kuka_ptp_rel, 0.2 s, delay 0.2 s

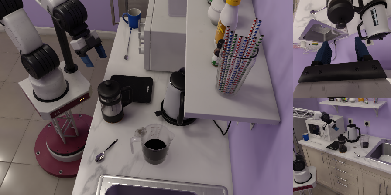R joints -11 -29 12 127 0 36 0, 507 93 321, 54 10 -83, -19 98 0, 60. Camera 1269 -273 1081, -49 40 -77, 63 78 0

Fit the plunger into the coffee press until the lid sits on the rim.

END
